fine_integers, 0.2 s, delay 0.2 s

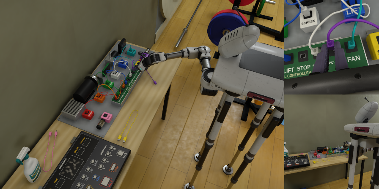R 816 -132 940, 70 1 -71, 1 -100 0, 13. Base. Camera 209 1309 2415, 23 -62 -75, -92 -39 4
81650,-13166,93959,-29012,-57,-11934,1273,0,0,0

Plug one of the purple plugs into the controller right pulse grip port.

81641,-13180,92192,-29017,-50,-11927,0,-9,16,1
